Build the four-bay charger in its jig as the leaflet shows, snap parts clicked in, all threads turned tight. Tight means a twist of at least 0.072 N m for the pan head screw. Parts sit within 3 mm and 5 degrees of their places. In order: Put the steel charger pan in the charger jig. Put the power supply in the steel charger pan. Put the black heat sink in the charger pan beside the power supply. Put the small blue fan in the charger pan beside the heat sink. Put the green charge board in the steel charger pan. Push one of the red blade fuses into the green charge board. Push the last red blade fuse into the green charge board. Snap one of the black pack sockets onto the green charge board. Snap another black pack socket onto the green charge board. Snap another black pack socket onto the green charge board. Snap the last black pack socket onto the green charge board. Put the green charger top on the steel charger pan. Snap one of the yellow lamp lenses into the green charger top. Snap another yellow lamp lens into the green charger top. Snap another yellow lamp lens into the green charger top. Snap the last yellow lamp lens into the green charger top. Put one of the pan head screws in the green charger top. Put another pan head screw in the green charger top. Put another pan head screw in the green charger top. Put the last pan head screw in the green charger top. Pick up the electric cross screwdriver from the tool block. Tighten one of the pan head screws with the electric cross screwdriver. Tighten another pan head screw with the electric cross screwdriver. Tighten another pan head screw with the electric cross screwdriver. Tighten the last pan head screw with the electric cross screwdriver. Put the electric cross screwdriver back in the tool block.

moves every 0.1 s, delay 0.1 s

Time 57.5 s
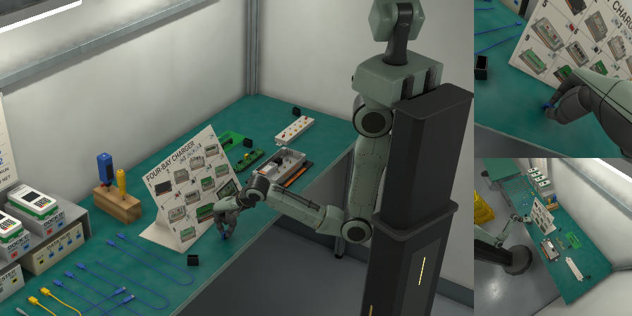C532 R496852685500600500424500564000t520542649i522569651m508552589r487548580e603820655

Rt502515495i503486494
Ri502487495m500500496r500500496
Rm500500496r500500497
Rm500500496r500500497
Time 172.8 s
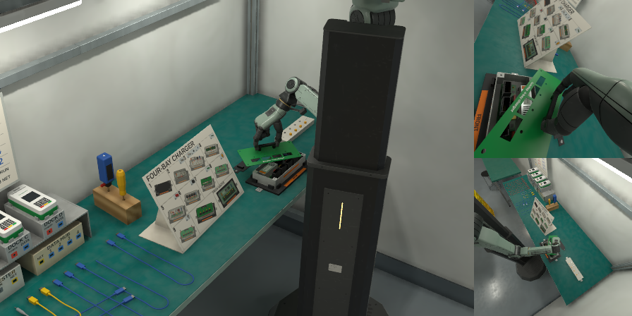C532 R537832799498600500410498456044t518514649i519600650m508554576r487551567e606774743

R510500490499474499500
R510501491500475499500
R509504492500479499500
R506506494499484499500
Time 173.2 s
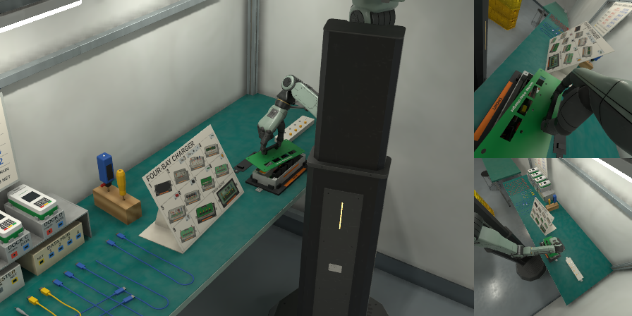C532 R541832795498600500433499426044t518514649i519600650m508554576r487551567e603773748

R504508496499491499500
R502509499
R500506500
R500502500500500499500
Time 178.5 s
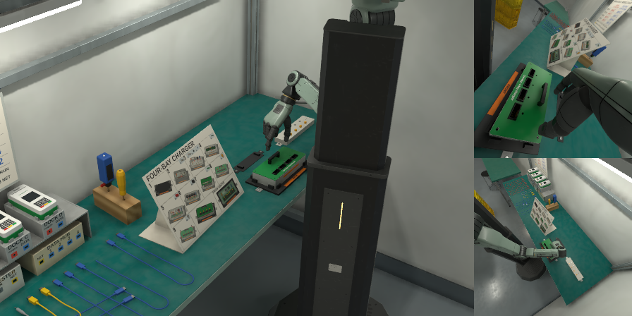C532 R548832810500600500424500436054t520508649i519608650m508553589r487548580e602772755

R510500527501513500500t501511486i500490495
R510500528501513500500t502510483i501491491
R510500528500513500500i501492486
R509500528500513500500t501506492i502492484
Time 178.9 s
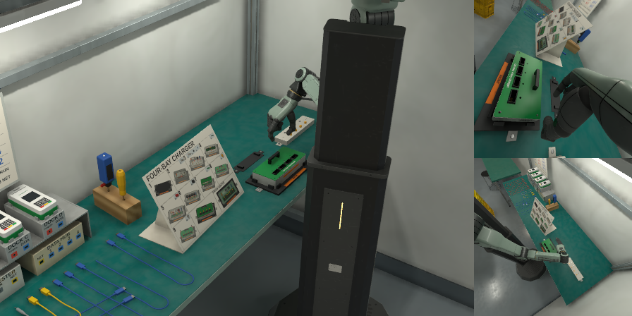C532 R552832822499600500412499452034t522521632i520595641m508553589r487548580e603771760

R509500528501513500500t501507497i502491489
R509499527501513500500t500507498i502491495
R510500527501513500500t500507499i501490499
R509500528501513500500t500506500i501495500
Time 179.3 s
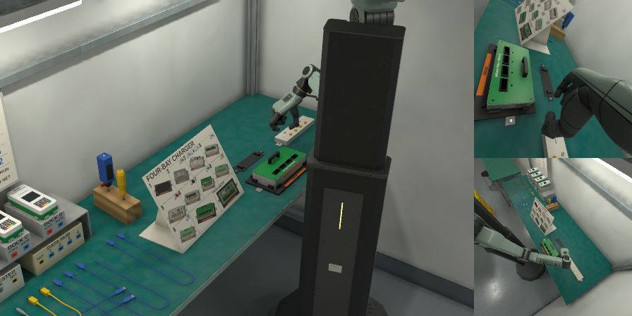C532 R556832835499600500404499471020t522529629i523583631m508553589r487548580e604769765

R509502528500512500500i500496500
R509503528500512500500t500501500i500498500
R509505527501513500500
R509508526501513500500t500497500
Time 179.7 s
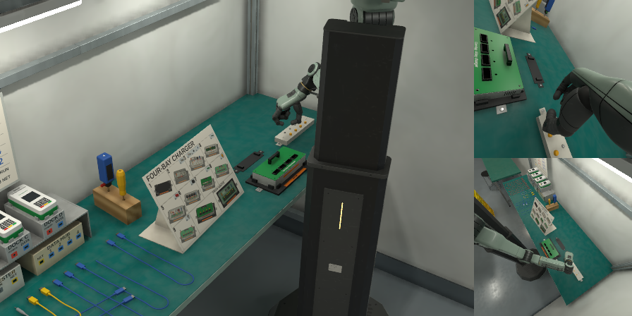C532 R560834847499600500400499490015t522532629i523579631m508553589r487548580e605767772

R509510525501512500500t501501499i501497499m500499499r500500499
R508514523501510500500t500501500i500500499m499500501r499500500
R507519520501509500500i500499499m499500500r500500499
R505524514501507500500t500501500i500502500m500500501r500500501
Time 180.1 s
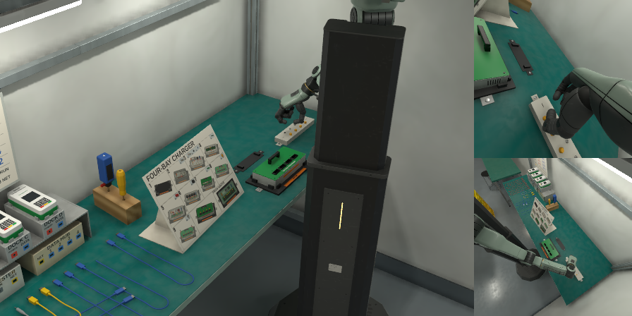C532 R564840858499600500400499507014t522533629i523578630m508553589r486548579e606764778

R503526509501505500500t500501500i500501501
R501522505
R500515501
R500508500
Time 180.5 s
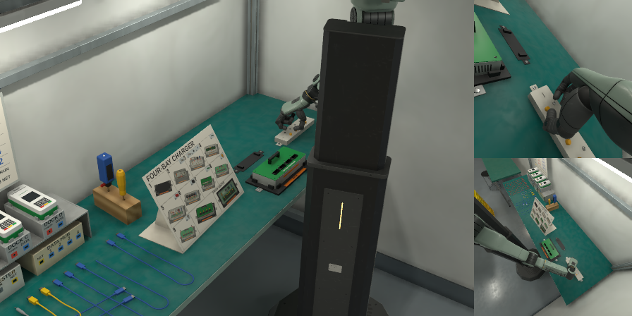C532 R564850860499600500401499511013t522534629i523579631m508552590r486548580e606761783

hold
hold
hold
hold
hold
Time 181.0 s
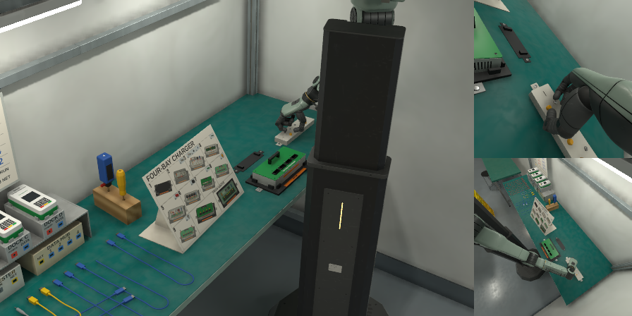C532 R564851860499600501401499511013t522534629i523579631m508552590r486548580e606761783

hold
R500504500499501500500t500503500i500496500
R501508500t500505500i500495500
R501509500i500495500
R500507500i501495500
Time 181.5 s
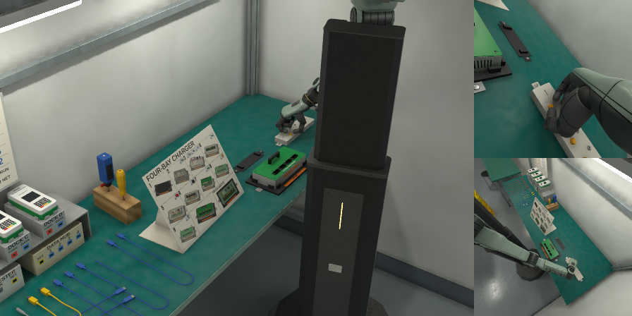C532 R565853860499600500401499512007t522537629i524575631m508552590r486548580e606760785

Ri501495500
R500501500500500500500t500501500i501495500
Rt500502500i500495500
Rt500503500i500495500
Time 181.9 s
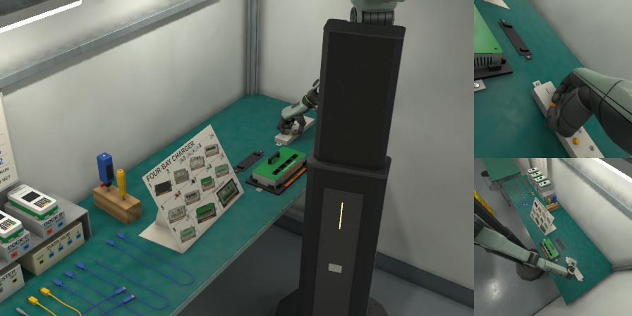C532 R564854860499600500401499512002t522539629i525569631m508552590r486548580e606760786

Rt500504500i500495500
R500500500t500500499i500499499
Rt500502498i500498498m500500498r500500498
Rt501503498i501497498m500499496r500500496
Rt501504499
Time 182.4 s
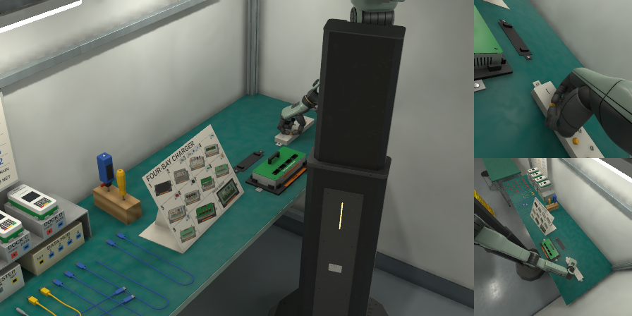C532 R564854860499600500401499512000t522540628i525567630m508552589r486548579e606760785

Rm500500496r500500496
Rt500504499i500496499m500500496r500500497
Rm500500496r500500497
R500499500m500500496r500501497
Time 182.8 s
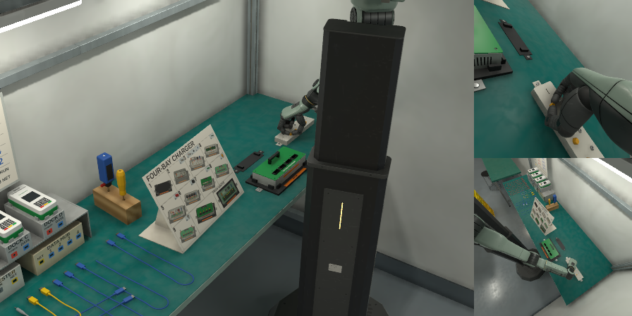C532 R564854860499600500401499512000t522541629i525566631m508552583r486548574e606760785

R500496500
R500491500i501496498m500501497r500501497
R500487500
R500483499
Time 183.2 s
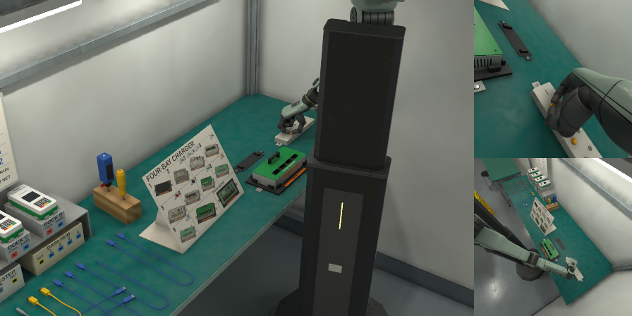C532 R564852860499600500401499512000t522541629i525566631m508553579r486550571e606761783

R501480497499499500500m500501499r500501499
R501478492499497500500
R502479475500492500500
R502483457500486500500
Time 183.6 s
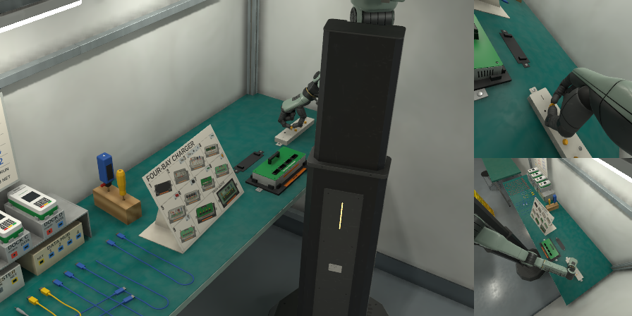C532 R565842857499600500400499508000t522541629i525566631m508554578r486551570e607765775

R501491444499481500500
R498497438499479501500
R494501436499478501500
R489501437499478500500
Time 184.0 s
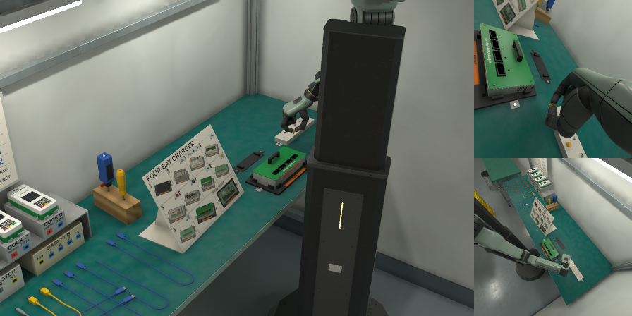C532 R565838833498600500402498480000t522541629i525566631m508554578r486551570e608772757

R485501438499478500500
R481501439498477500500
R477501440498477500500
R473501442499478500500
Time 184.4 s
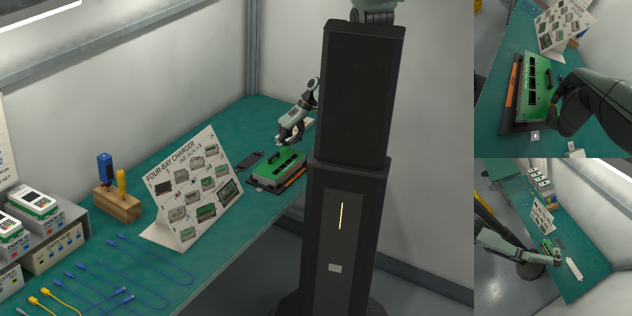C532 R558839806499600500414499449000t522541629i525566631m508554578r486551570e608775743

R470501444499478500500
R467501447498479501500
R469503456498482501500
R475505466499486501500
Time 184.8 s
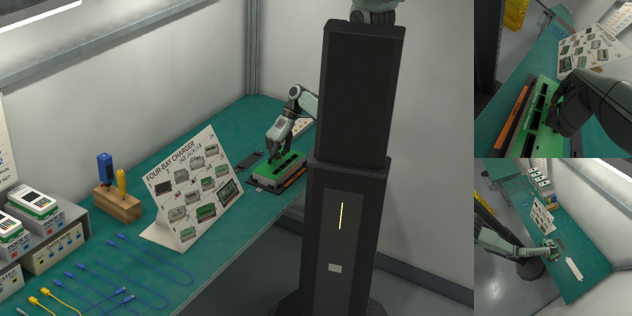C532 R545839782500600499435500424000t522541629i525566631m508554578r486551570e608775738

R484508480499492502500
R493510492498497501500
R498506498
hold
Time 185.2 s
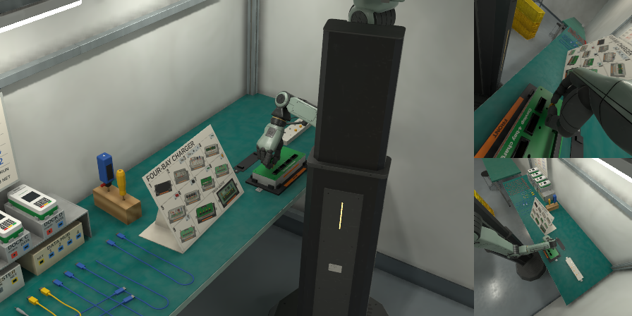C532 R540842775500600498443499418000t522541629i525566631m508554578r486551570e607775738

R500500500500500501500
hold
hold
hold
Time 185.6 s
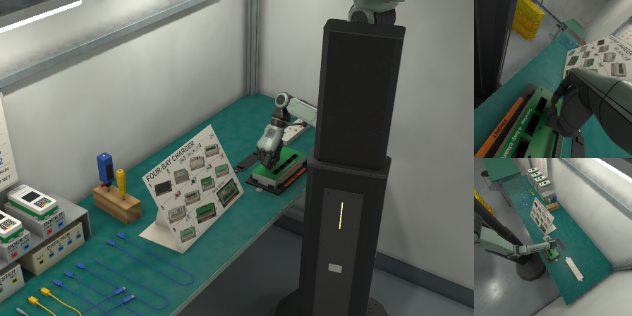C532 R540842775499600498443498418000t522541629i525566631m508554578r486551570e607775738

hold
R500504500
R500507499501499500500
R500508499
R501508499
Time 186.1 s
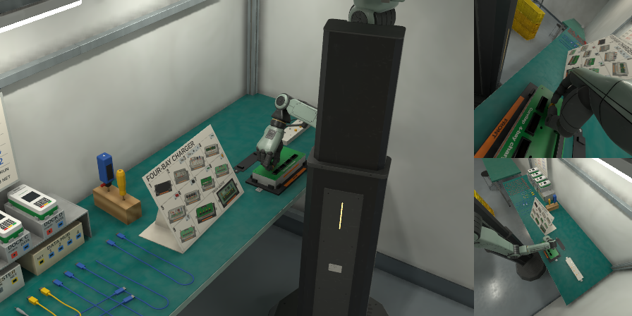C532 R540844774499600499444499417000t522541629i525566631m508554578r486551570e607775738

hold
hold
R500500500
hold
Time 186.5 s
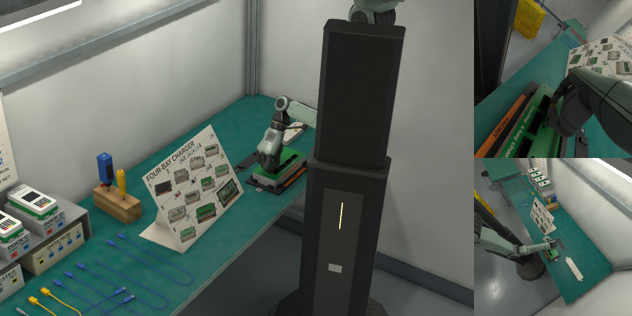C532 R540846774499600499444499417000t522541629i525566631m508554578r486551570e607775738

Rt502505498i501495497
R500501500t502509496i501492495
R500502500t502512495i502489493r500500499
R500503500m500500499r500501499
R500505500t502513495i503488493m500500498r500501498
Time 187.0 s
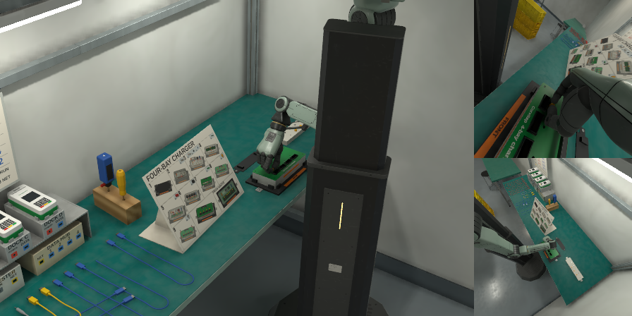C532 R540846774499600499444499417000t523541629i525566631m508554578r486551569e607775738

R501509500
R501511499t502512495
R503511498t501512495
hold
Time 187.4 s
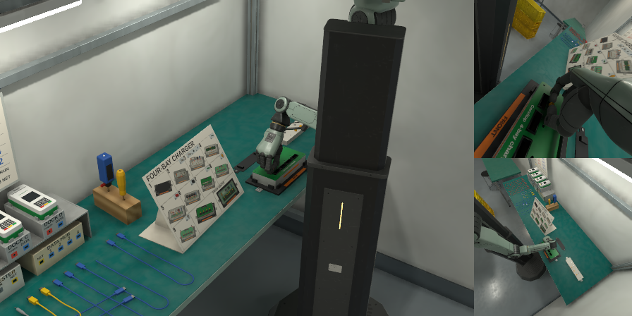C532 R539847775499600499443498418000t524541628i530565630m508554576r486552568e606775739

R504510498500499500500
hold
R504509498t499510496i497490495
R504504498t500503499i499497499
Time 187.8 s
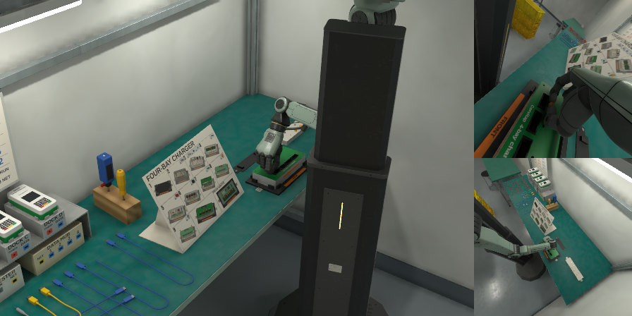C532 R539847775499600498443498418000t524541628i530565630m508554576r486552568e606775739

R503500498t501500500i501500500
R501499499t502499500i502500500
Rt501498500i501501499
R502500499i501502500
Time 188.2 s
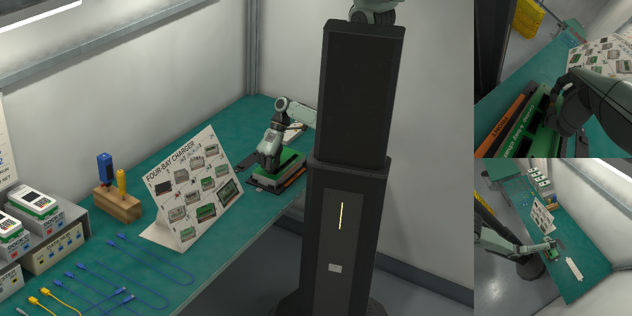C532 R539847775499600499443498418001t524540628i530566630m508554576r486552568e607775738

Rt500496500i500507500m500499504r500499503
Rt499493501i498512501m500499507r500498506
R501498499t499493500i494516501m500500507r500497508
R501489500t498496500i493514501m500500507r500498508
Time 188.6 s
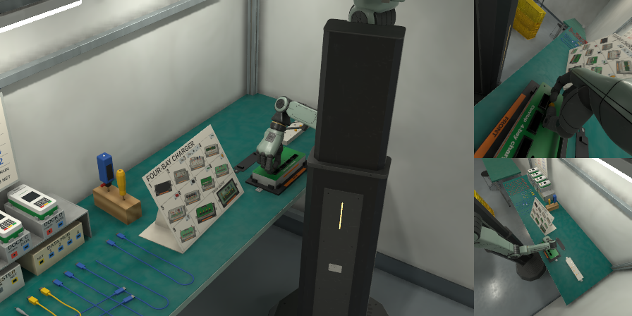C532 R540847775499600499444498417010t524534629i529574630m508553581r486550572e607775738

R502481505500502500500t499500500i495505500m500500506r500499506
R506479519500507500500i498498500m500499505
R511482535500511500500i500496500r500500502
R516490549500515500500
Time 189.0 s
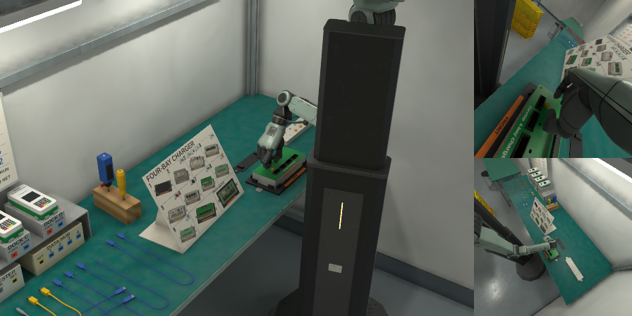C532 R542839780499600499438498422015t522533629i523581630m508552588r486548579e607775740

R519497557500519499500m500500501
R520500561500520499500i500499500
R520500561501520499500
R521500561501520499500
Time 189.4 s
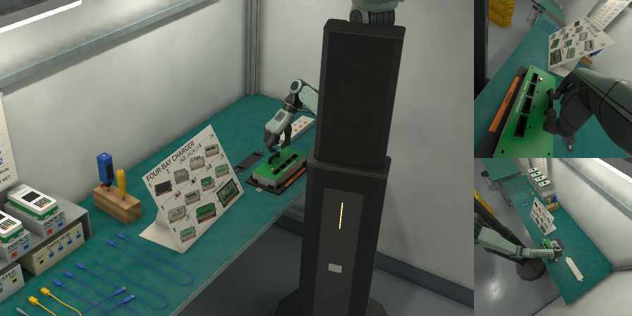C532 R550837805498600498419498442013t522533629i523579630m508552589r486548580e605773751

R521500561501520499500
R520500561501520499500
R520500561501520500500
R520500561501520500500
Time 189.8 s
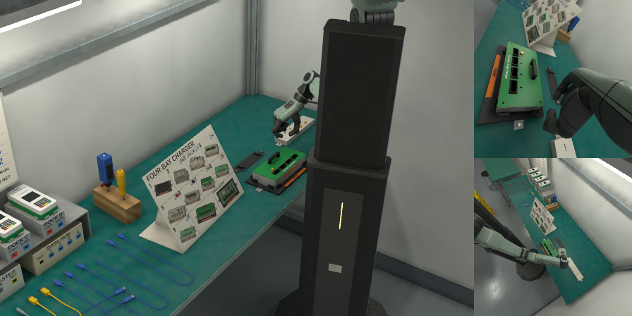C532 R559837832498600499405498470013t522533629i523579630m508552589r486548580e605769766

R520501561502520499500
R519505558502519499500
R518510554501518500500
R514516541501513500500
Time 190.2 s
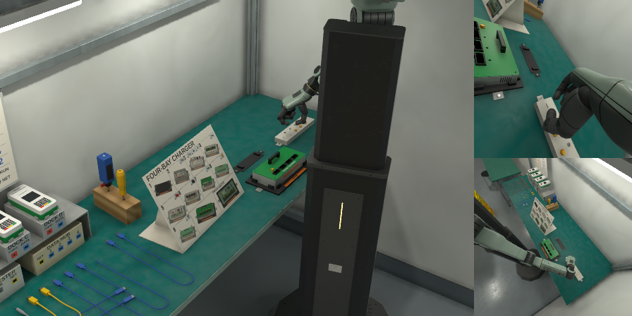C532 R567839858498600499400498499013t522533629i523579630m508552589r486548580e608761784

R508521525502508499500
R504523515502506499500
R502520508
R501516503
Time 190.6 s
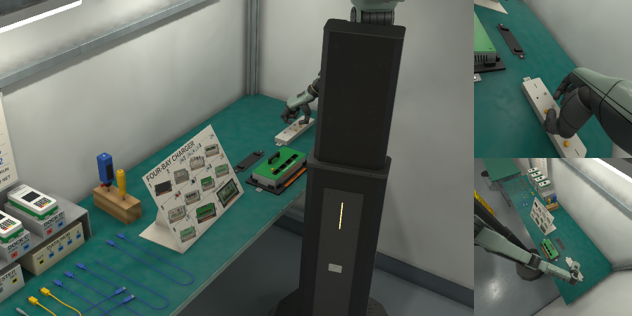C532 R571848869498600500401498511013t522533629i523579630m508552589r486548580e608753795

R500510500
hold
hold
hold
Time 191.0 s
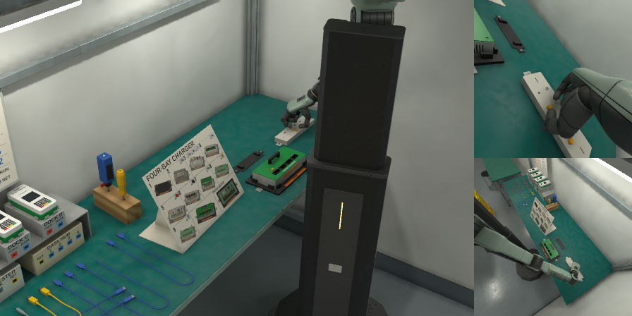C532 R571851870499600501401499511013t522533629i523579630m508552589r486548580e608752796

hold
hold
hold
R500504501t500503500i500497500
